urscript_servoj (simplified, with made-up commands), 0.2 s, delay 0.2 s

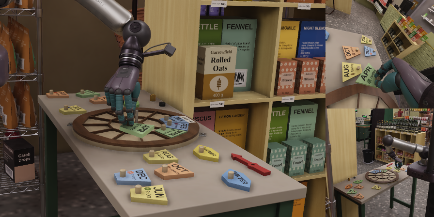R joints -40 73 -63 104 34 56 102, 430 -142 90, 5 -5 -100, -69 -73 0, 5, tips 15 36 124, 25 54 126, 6 56 125, -10 40 59, -21 39 53. Torso joints 689. Base. Camera 1 -1224 437, 42 87 -26, 90 -42 5
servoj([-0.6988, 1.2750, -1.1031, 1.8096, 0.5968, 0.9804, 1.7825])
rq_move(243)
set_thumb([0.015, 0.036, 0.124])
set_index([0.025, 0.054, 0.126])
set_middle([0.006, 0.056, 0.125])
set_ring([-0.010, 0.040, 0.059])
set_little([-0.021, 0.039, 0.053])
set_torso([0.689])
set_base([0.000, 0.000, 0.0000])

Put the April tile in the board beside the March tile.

servoj([-0.5380, 1.4299, -1.1010, 1.2771, 0.7358, 1.5805, 2.4933])
rq_move(255)
set_thumb([0.016, 0.047, 0.121])
set_index([0.023, 0.047, 0.124])
set_middle([0.006, 0.052, 0.123])
set_ring([-0.010, 0.041, 0.056])
set_little([-0.021, 0.040, 0.052])
